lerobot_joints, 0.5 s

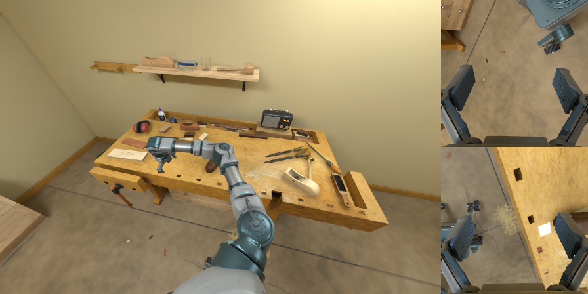R joints 83 45 -78 81 -111 96 27, 592 -343 1107, 15 -20 -97, 10 -97 21, 96. L joints -50 -5 27 128 53 -82 22, 104 236 813, 24 -52 -82, -73 46 -51, 94. Torso joints 487. Base. Head -55 45. Camera 32 -68 1793, 40 -58 -70, -82 -57 0
{"right_j1.pos": 83.1, "right_j2.pos": 45.2, "right_j3.pos": -77.8, "right_j4.pos": 81.1, "right_j5.pos": -110.5, "right_j6.pos": 95.7, "right_j7.pos": 27.1, "right_grip.pos": 100, "left_j1.pos": -49.9, "left_j2.pos": -5.4, "left_j3.pos": 26.9, "left_j4.pos": 127.9, "left_j5.pos": 52.9, "left_j6.pos": -82.3, "left_j7.pos": 22.2, "left_grip.pos": 98, "t1.pos": 486.6, "forward.pos": 0.0, "left.pos": 0.0, "turn_left.pos": 0.0, "pan.pos": -55.3, "tilt.pos": 44.7}

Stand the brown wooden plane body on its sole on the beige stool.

{"right_j1.pos": 76.0, "right_j2.pos": 58.3, "right_j3.pos": -77.0, "right_j4.pos": 82.5, "right_j5.pos": -121.5, "right_j6.pos": 93.9, "right_j7.pos": 67.1, "right_grip.pos": 100, "left_j1.pos": -49.9, "left_j2.pos": -5.4, "left_j3.pos": 26.9, "left_j4.pos": 127.9, "left_j5.pos": 52.9, "left_j6.pos": -82.3, "left_j7.pos": 22.2, "left_grip.pos": 98, "t1.pos": 486.6, "forward.pos": -0.1, "left.pos": -0.1, "turn_left.pos": 0.0, "pan.pos": -55.3, "tilt.pos": 44.7}
